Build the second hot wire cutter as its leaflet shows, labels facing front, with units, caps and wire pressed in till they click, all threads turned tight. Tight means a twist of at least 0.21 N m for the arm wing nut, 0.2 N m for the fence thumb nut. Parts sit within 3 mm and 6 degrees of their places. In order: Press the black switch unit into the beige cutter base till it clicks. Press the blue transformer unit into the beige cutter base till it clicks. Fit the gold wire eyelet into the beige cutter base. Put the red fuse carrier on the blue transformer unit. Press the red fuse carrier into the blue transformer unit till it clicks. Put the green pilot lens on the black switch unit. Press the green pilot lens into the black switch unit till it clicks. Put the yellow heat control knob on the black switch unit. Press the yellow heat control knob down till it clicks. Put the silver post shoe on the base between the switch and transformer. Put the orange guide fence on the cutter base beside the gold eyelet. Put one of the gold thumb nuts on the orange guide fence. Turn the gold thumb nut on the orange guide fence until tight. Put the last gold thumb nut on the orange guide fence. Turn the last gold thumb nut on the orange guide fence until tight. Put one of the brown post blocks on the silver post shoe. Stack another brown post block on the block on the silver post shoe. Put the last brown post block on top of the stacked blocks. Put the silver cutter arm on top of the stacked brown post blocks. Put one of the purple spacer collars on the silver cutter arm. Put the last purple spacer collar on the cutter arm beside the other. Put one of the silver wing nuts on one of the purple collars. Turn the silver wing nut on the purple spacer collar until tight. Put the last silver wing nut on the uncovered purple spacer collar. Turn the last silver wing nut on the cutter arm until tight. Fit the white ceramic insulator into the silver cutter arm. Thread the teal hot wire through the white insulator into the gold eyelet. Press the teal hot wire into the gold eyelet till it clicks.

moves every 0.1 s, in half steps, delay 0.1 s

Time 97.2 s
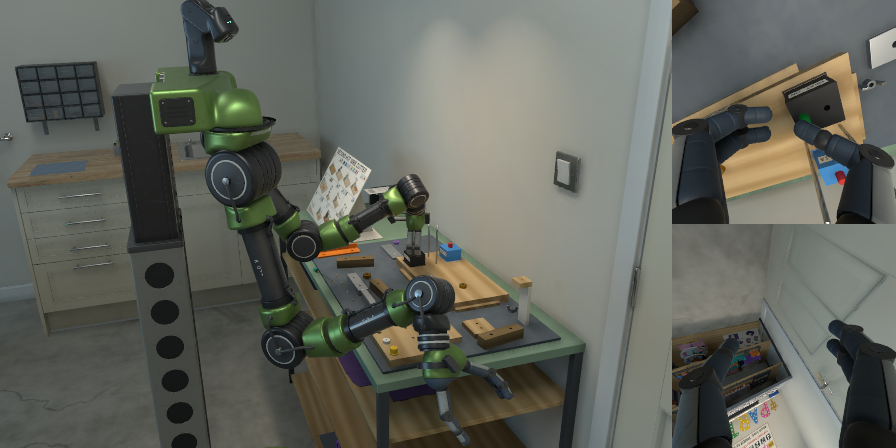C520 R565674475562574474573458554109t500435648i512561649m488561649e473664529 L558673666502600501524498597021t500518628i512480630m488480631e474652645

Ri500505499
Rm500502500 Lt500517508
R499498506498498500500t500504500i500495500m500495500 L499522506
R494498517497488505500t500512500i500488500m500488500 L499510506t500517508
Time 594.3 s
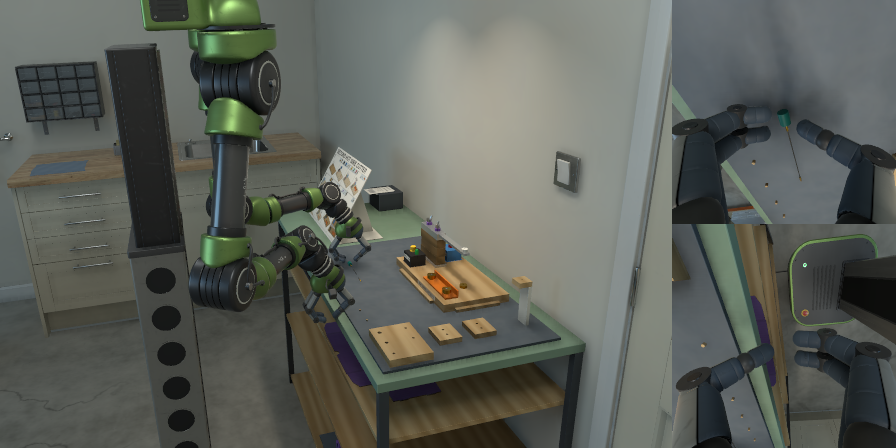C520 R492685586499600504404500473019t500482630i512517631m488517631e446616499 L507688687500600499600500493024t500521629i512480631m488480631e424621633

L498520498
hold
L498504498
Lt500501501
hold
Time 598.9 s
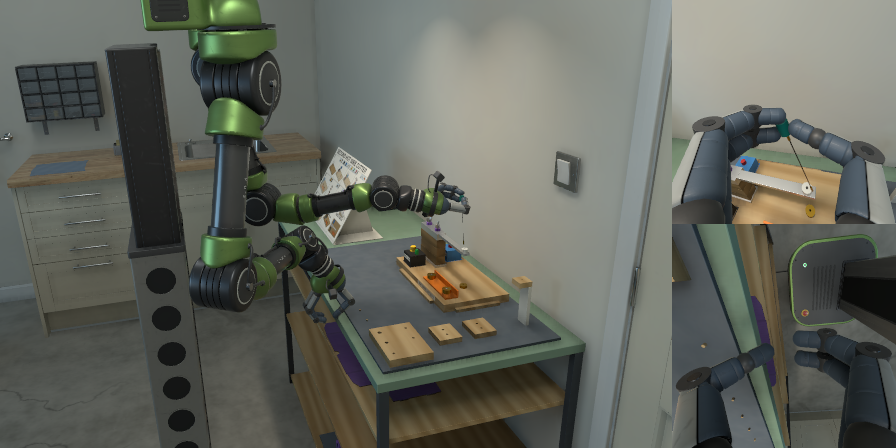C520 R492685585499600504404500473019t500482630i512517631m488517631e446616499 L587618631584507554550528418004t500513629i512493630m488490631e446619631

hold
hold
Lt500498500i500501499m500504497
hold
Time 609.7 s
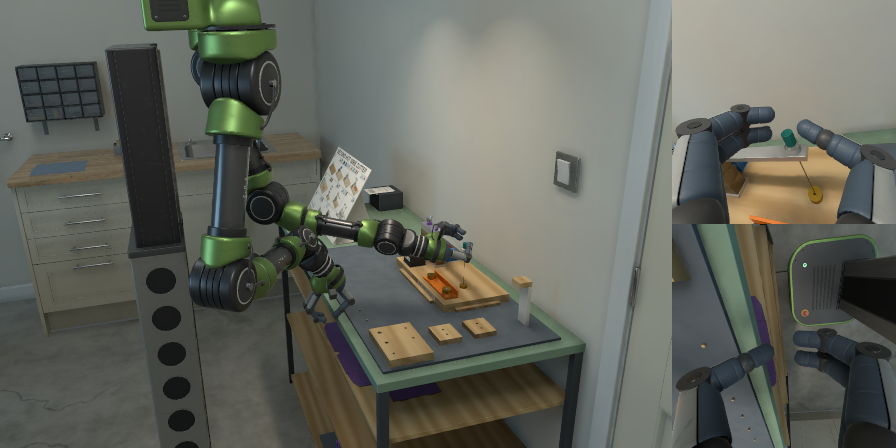C520 R492685585499600504404500473019t500482630i512517631m488517631e446616499 L589648629585502552546544423024t500522630i512482631m488480631e451618630

L486490530
L490496526
L494500517
L495506509
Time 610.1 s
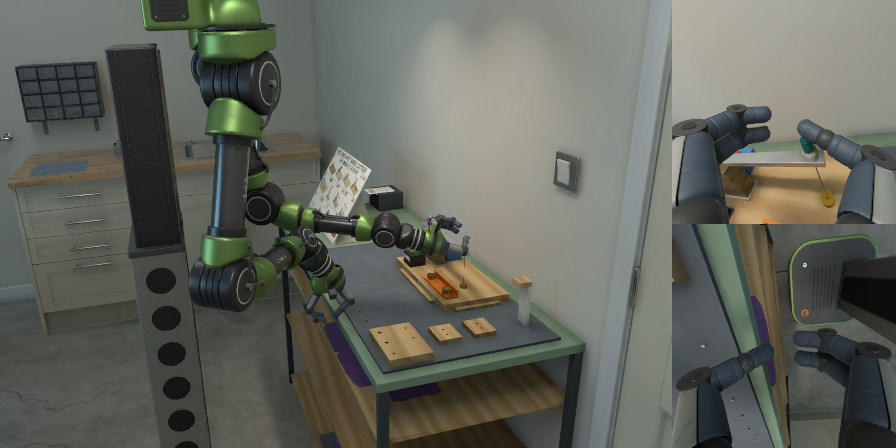C520 R492685585499600504404500473019t500482630i512517631m488517631e446616499 L588645633586502552546544423026t500522630i512479631m488479631e448619632

L496510503
L498514500
L498516500
L496520501
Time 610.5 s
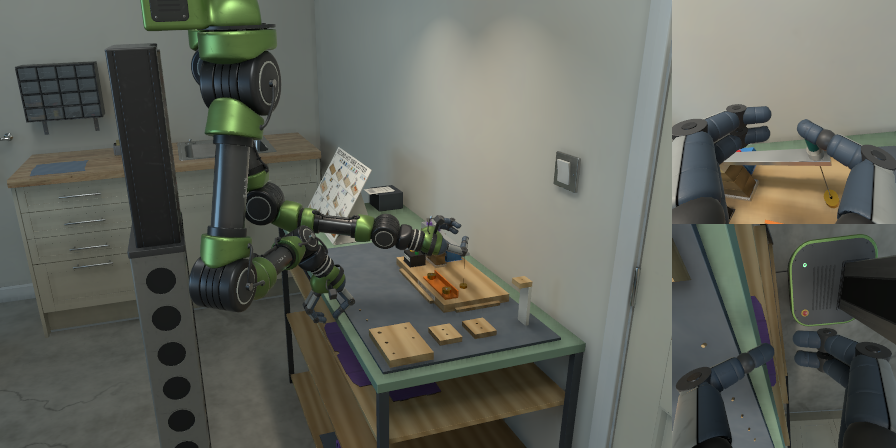C520 R492685585499600504404500473019t500482630i512517631m488517631e446616499 L587646634586502552546544423025t500521629i512479631m488479631e448619632

L496522503
R500500502 L496522503t500503501
Lt500504501
L494520503
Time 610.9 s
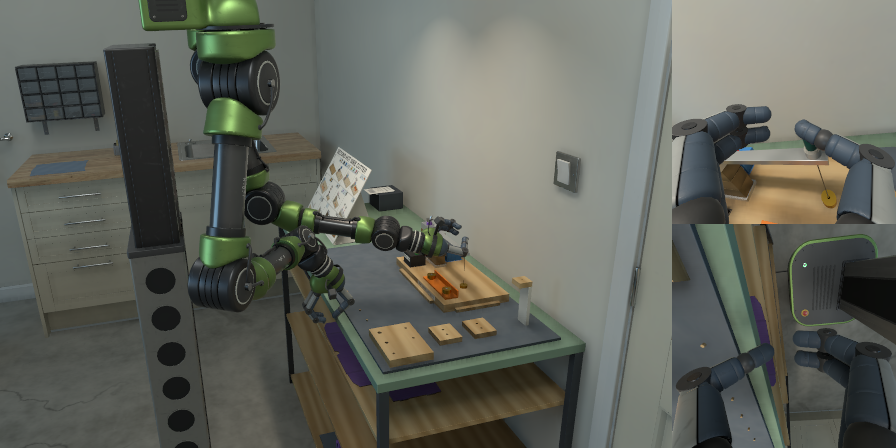C520 R492685585499600504404500473019t500482630i512517631m488517631e446616499 L588647634586501552546543422023t500519629i512479631m488479631e449619632

Lt500506502
hold
Lt500507502
Lt500508502
hold
R496498499 L494518503t500509503
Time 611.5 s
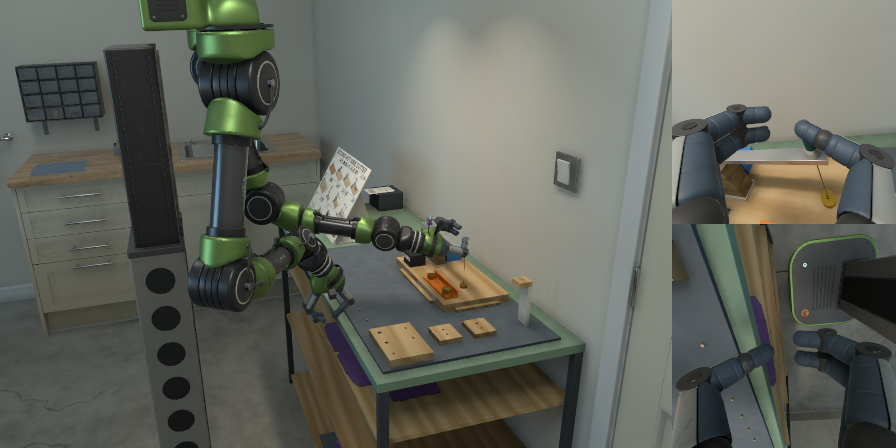C520 R492685585499600504404500473019t500482630i512517631m488517631e446616499 L588647634586501552546543422023t500519628i512479630m488479631e449619632

R477484493 L494508503
R454468486 L494494503t500509503
R435456481 L490472501
R428452478 L481450497t500507502
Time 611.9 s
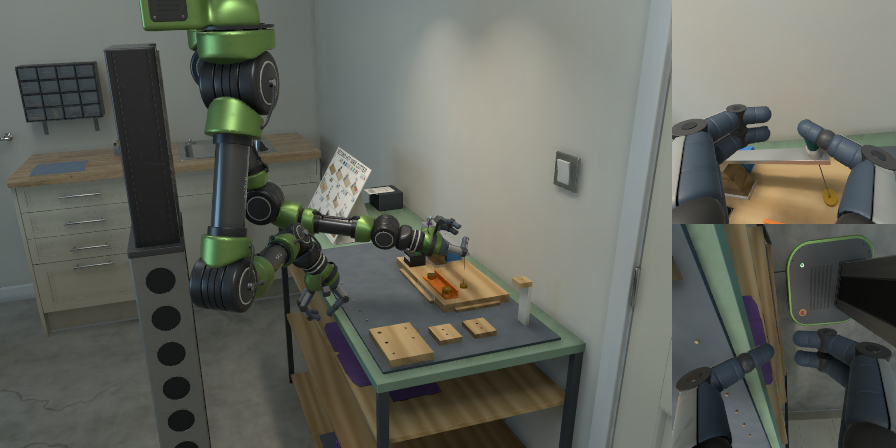C520 R487681584499600504404500473019t500482630i512517631m488517631e447615496 L587646635585502552546543422027t500524630i512479630m488479631e448619632

R424452479 L460436490t500501500
R428454480500500502500 L437436483t500496499
R447468485 L421440481t500494498
L420444479
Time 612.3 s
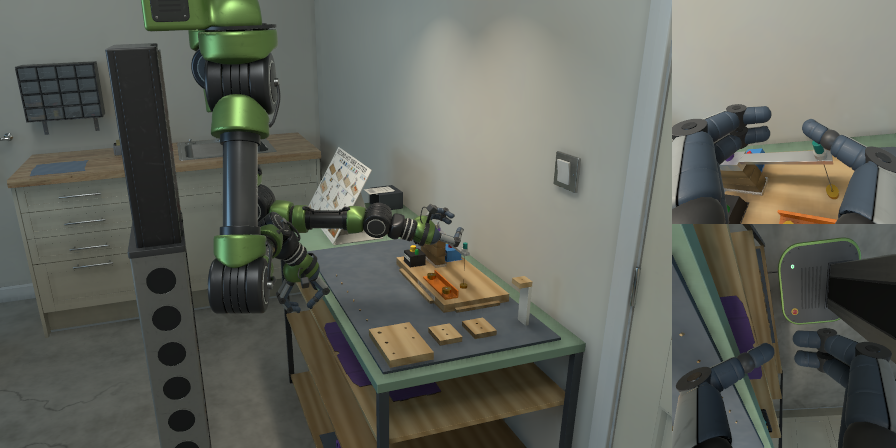C520 R475673580499600504404500473019t500482630i512517631m488517631e455612488 L580636632586502552545544423030t500526631i512479631m488479631e441620633

L431454484
L448466487
L469480492
L485490496
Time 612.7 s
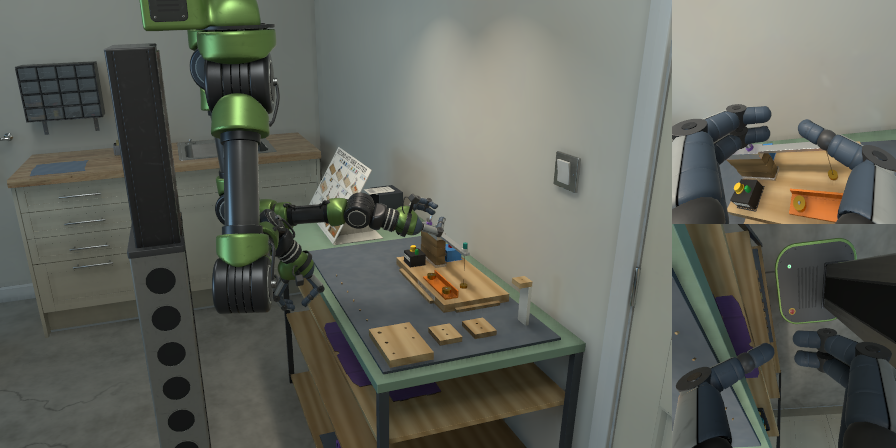C520 R473672580498600504404500473019t500482630i512517631m488517631e458611487 L569629629586502552545544423026t500523629i512479631m488479631e430621634

R498500500
L498498500
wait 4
R496500503
hold
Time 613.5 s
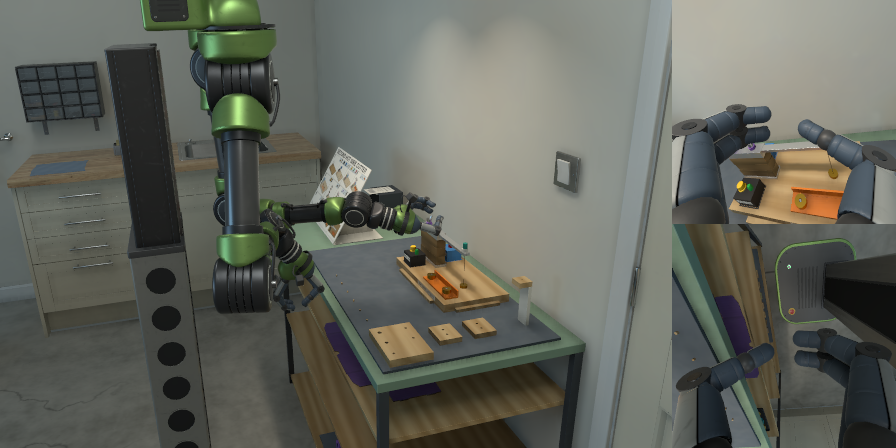C520 R473672580498600504404499473019t500482630i512517631m488517631e458611487 L568628629585502552546544423026t500523629i512479631m488479631e429621635

hold
hold
hold
hold
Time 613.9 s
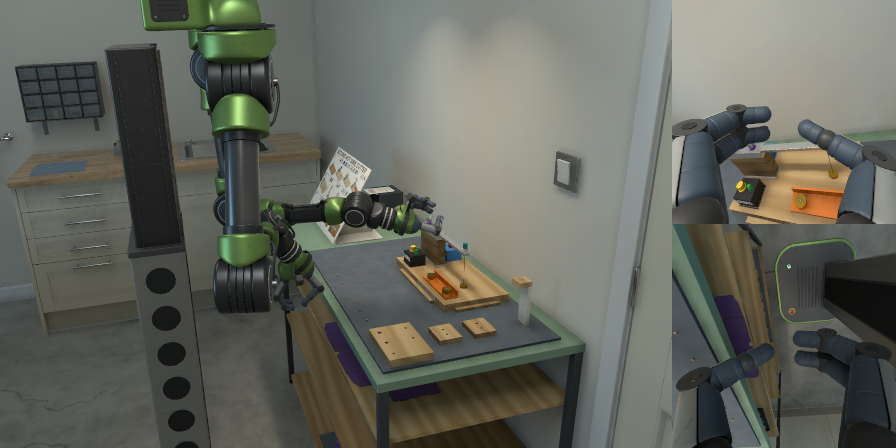C520 R473672580498600504404499473019t500482630i512517631m488517631e458612487 L568628629585502552546544423026t500523629i512479631m488479631e429621635

hold
hold
hold
hold
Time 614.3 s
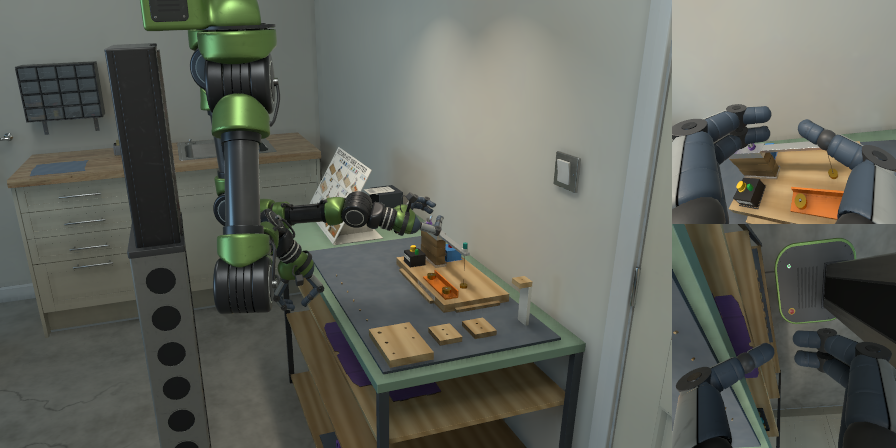C520 R473672580498600504404499473019t500482630i512517631m488517631e458612487 L568628629585502552546544423026t500523629i512479631m488479631e429621635

done
